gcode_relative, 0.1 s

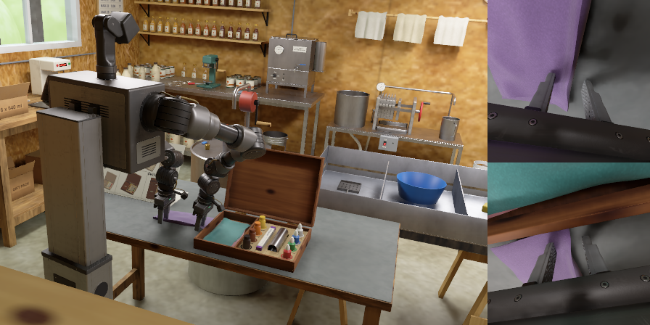R 434 -126 15, 1 19 -98, -99 -15 -4, 39. L 398 44 14, 2 11 -99, -99 -16 -4, 41. Base. Camera -1057 -1111 924, 84 44 -32, 49 -87 6

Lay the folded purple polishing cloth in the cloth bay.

T1 G91 G1 X0.9 Y0.5 Z0.1 A0.0 B0.0 C0.0 S37.8
T2 G91 G1 X1.0 Y-0.1 Z0.0 A0.0 B0.0 C0.0 S35.6
